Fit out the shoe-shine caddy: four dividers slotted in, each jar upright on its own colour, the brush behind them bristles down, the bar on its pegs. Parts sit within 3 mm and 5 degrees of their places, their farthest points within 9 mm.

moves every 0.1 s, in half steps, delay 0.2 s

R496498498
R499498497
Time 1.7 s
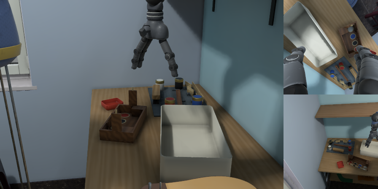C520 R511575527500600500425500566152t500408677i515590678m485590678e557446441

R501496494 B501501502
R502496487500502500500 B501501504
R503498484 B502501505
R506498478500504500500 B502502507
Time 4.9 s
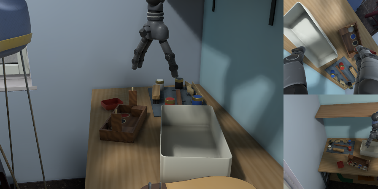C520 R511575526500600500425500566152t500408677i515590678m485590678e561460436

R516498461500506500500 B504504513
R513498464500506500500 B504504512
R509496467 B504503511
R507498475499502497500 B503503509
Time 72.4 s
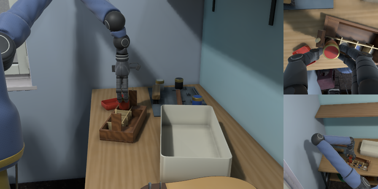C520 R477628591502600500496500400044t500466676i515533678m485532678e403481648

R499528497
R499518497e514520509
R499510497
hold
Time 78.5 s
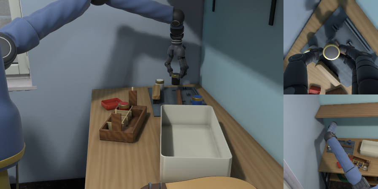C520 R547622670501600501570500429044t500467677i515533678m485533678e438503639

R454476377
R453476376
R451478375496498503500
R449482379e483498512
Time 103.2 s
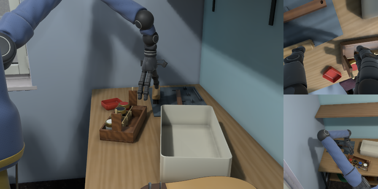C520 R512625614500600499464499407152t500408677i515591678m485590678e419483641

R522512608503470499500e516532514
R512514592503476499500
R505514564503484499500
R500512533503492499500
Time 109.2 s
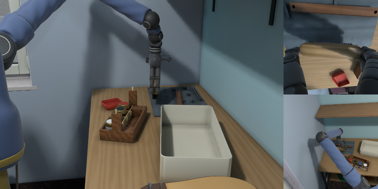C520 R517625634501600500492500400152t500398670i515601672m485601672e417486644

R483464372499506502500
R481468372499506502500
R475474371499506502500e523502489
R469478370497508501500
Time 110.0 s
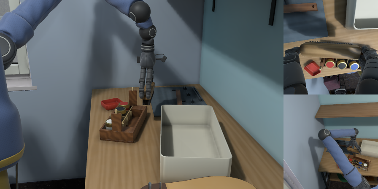C520 R504614580501600501482501402152t500398670i515601672m485601672e421481637

R436538419
R450548447497504501500
R469542472
R487528490
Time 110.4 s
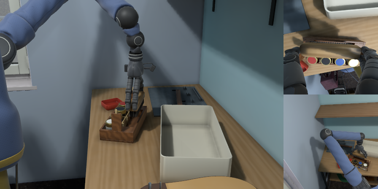C520 R491622563501600501479501402152t500398670i515601672m485601672e427486637

R495514497
hold
hold
hold
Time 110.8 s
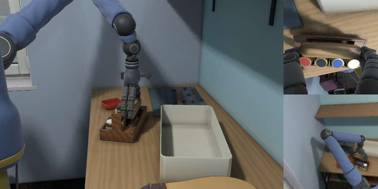C520 R489626562501600500479500402152t500398670i515601672m485601672e429488637

R500504500
R500514500
R500526500
R498536499
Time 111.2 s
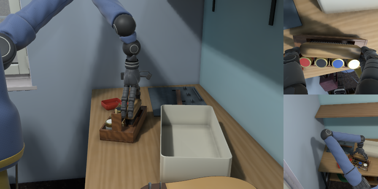C520 R489628562501600500478500402152t500398670i515601672m485601672e430489637

R499536497
R499528497
R498518499
R498508499
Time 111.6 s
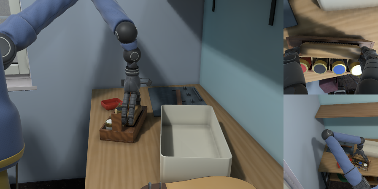C520 R489636562500600500479500402152t500398670i515601672m485601672e433492637

hold
R499498497
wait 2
R499498497t500509504i500493503m500494503
R499500497t500503501i500498501m500498501
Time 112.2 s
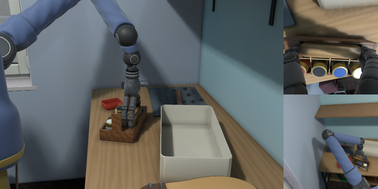C520 R489638562501600500479500402152t500398670i515601672m485601672e434493637

R498498499t500499499i500501499m500501499
R498494499t500498498i500502498m500502498
R499480497t500497498i500503498m500503498
R499466497i500503498m500503498
R499464497m500503498
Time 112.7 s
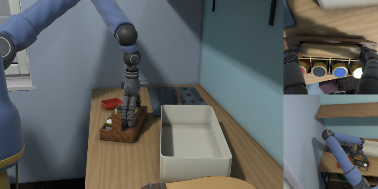C520 R489636562501600500479500402152t500395668i515603670m485603670e433492637

R498472499
R498484499
hold
hold
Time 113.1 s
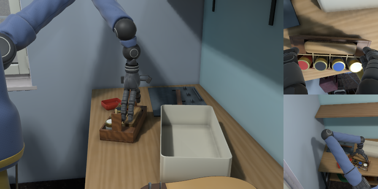C520 R489630562501600500478500402152t500394667i515605669m485605669e431489637

Rt500499500
Rt500503503i500496503m500496503
R505492504500504500500t500512508i500489508m500488508
R513488515500508500500t500515509i500488508m500488508e496500505
R528486535500518500500t500514506i500487507m500488507e488496506
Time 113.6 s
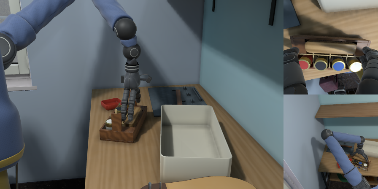C520 R490630562501600500477500403152t500397671i515602672m485602672e430489637

R542488555500530500500t500511502i500486503m500487503e486490502
R557490576501540498500i500487502m500487502e487488500
R565494586499546497500t500501500i500488500m500488500
R570498591499548497500i500489500m500489500
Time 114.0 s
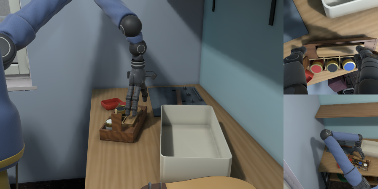C520 R499628574501600500457500410147t500414676i515583678m485584678e427486637

R570500591499548497500t500504500i500489499m500489499
R572500591499548497500t500511500i500489500m500489500e517500488
R572502591499548497500t500512500i500489500m500488500e524506487
R569504592502550496500t500511500i500488500m500488500e530508483
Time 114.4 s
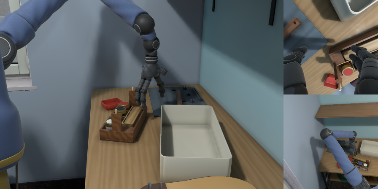C520 R515628594501600497428499431128t500418677i515569678m485569678e427484635

R570506591502550496500t500509500i500488500m500488500
R570508591499548497500t500509500i500488500m500488500
R570510591499548497500t500509500i500488500m500488500
R570512591499548497500t500510500i500488500m500488500
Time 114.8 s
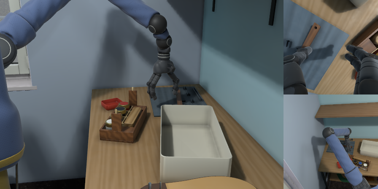C520 R531630615501600496407499463100t500432677i515554678m485555678e433485631

R567514587499546497500t500511500i500488500m500488500e559542477
R558516578501542498500t500511500i500488500m500488500e556546480
R546518562501534498500t500510500i500495500m500495500
R532516540502522496500t500511500i500495500m500495500
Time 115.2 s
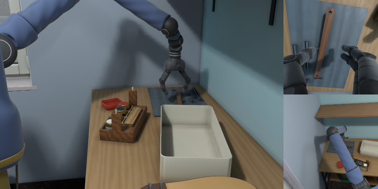C520 R545634634499600495400499497073t500445677i515540678m485540678e445491625

R515514520502512496500t500511500
R504506506t500512500m500497500
R501500498t500502500i500497500m500498500
Rt500504499i500495499m500495499
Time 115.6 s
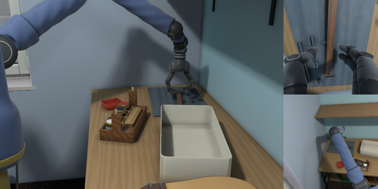C520 R550637640500600495400500508055t500458677i515535678m485536678e449495623

R499498497500500500500i500499500m500499500
Rt500507498i500497499m500497499
Rt500503500i500502500m500502500
R499498497t500503500i500496500m500497500
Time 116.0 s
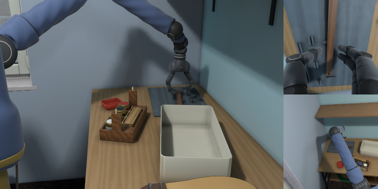C520 R550637640500600495400500508047t500463676i515532678m485533678e449495623

R499508497t500503501m500496501
R499520497t500504501
R498524499t500504500i500496500m500495500
R500522500t500505500i500496500m500495500
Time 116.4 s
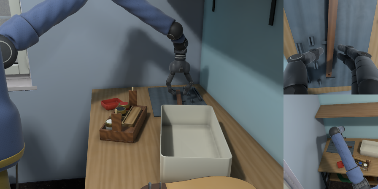C520 R550640640500600495400500508040t500467677i515529678m485530678e450496623

R498516499t500505500i500496500m500495500
R496512498t500505500i500496500m500495500
Rt500505500i500496500m500495500
Rt500505500i500496500m500495500
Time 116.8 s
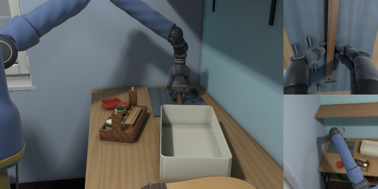C520 R550644640500600495400500508029t500473677i515524678m485524678e451499624

Rt500505500i500496500m500495500
Rt500499500i500496500m500499500
Rt500505498i500497499m500495498
Rt500518493i500489496m500486495
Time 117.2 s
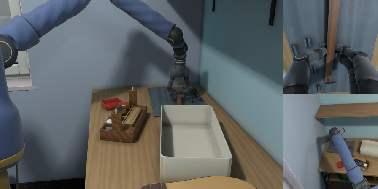C520 R550644640500600495400500508022t500476677i515521678m485520679e451499624

Rt500529487i500481492m500479491
Rt500531485i500478490m500476489
R499488497i500477490m500475489
R499474497
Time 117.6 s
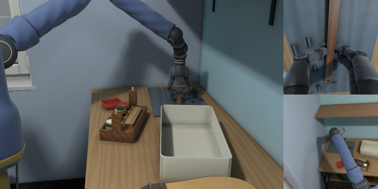C520 R550644640500600495400500508018t500479676i515520677m485519678e451499624

R497454496t500529486
R493438492
R477420474e473460496
R457414451500502500500
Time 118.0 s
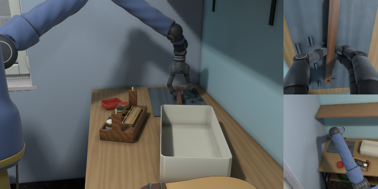C520 R550636640500600495400501508018t500479676i515520677m485519678e448493622

R439420433500504500500
R425436420502504501500
R418450411502504501500e446446497
R417460408501506503500e449456500
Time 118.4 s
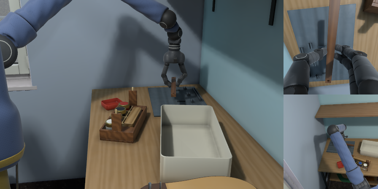C520 R537620626501600496401501510018t500479676i515520677m485519678e435476621

R416468407499506502500
R414474406499504502500
R413476404501504503500e460468496
R413480404501506503500e464474496
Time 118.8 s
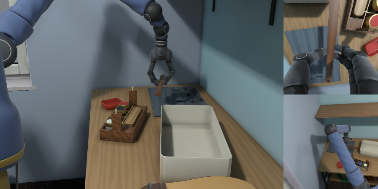C520 R519613607501600498401501514018t500479676i515520677m485519678e421465621

R411486403499506502500e469478496
R411490403499506502500e473482496
R413492404501504503500e479484497
R416494407501504503500e486494502
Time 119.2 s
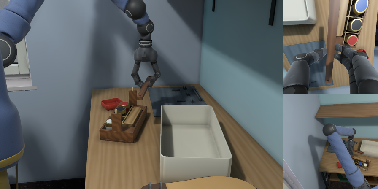C520 R499610587501600499402501518018t500479676i515520677m485519678e412458619

R428498419499504502500e493520530
R442504435499504502500e505546555
R464508459e515550552
R483508479e517538535
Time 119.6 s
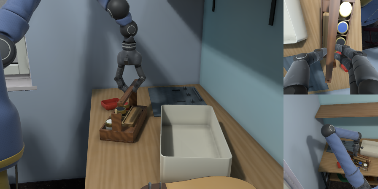C520 R483610570501600500402501521018t500479676i515520677m485519678e408460625

R494504490e514522518
R496500494e510510507
hold
hold
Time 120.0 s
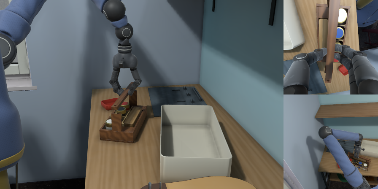C520 R481611567500600500402500521018t500479676i515520677m485519678e410465629

R503502499499498502500e514518509
R505504498499498506500e522530519
R503506499e521534521
R499506497e517532521
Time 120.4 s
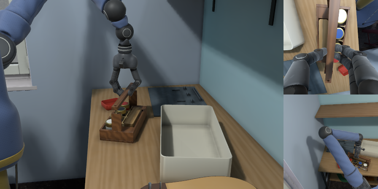C520 R481612567498600499402498520018t500479676i515520677m485519678e412468631

R497508496e513524515
R499512497e514516507
R499516497
R499518497
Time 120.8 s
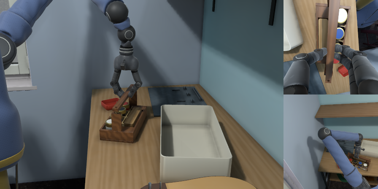C520 R481614567497600499402498520018t500479676i515520677m485519678e414472634

R499518497
R499516497
R499518497
R499520497
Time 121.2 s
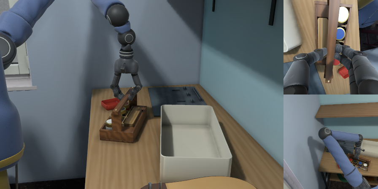C520 R481617567498600499402498520017t500479675i515519677m485519677e416473634

R499520497500500500500
hold
R499514497
R499508497
R499504497
R499502497
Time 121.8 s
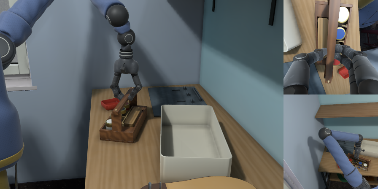C520 R482617567498600499402498520017t500480675i515520677m485519677e416473634

R499500497
hold
hold
Rt500515494i500488496m500487496
R499500497t500501500i500499500m500499500
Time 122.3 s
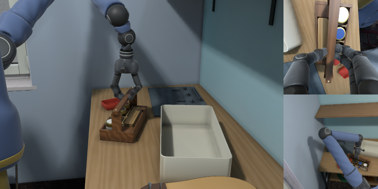C520 R482617567498600499402498520020t500478676i515521677m485521678e416473634

R499498497t500499500i500501500m500501500
R499496497t500498500i500502500m500502500
R501486498t500497500i500503500m500503500
R505474504t500492500i500508500m500509500
R525464523t500487500i500512500m500513500
R548460545501500498500e489492499
R574464568t500494501e498496499
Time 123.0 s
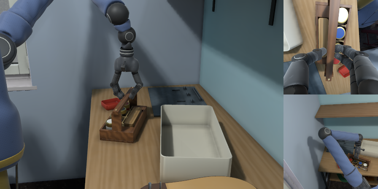C520 R483613569498600499402498520033t500472676i515527677m485527678e413471633

R589470584502500496500e510498494
R589478584e518502491
R579484573502500496500i500501501e524506491
R556494551
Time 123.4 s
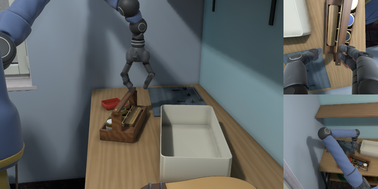C520 R500606584499600499402499520049t500463677i515535678m485535678e413469632

R532500531
R512502512
R502500501
hold
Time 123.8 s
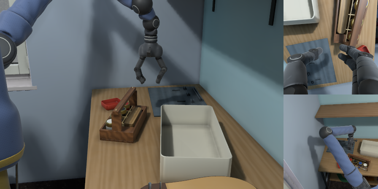C520 R510606595500600499402500520050t500463677i515536678m485535678e416470631

hold
hold
hold
hold
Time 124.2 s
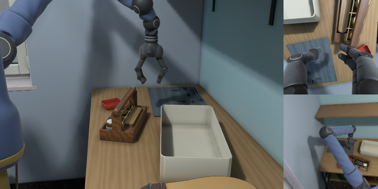C520 R510606595500600500402500520050t500463677i515536678m485535678e416470631

hold
hold
hold
hold
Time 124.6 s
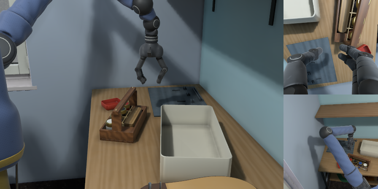C520 R510606595500600500402500520050t500463677i515536678m485535678e416470631

hold
hold
hold
hold
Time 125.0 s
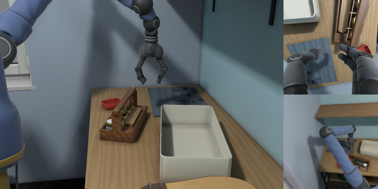C520 R510606595500600500402500520050t500463677i515536678m485535678e416470631

done
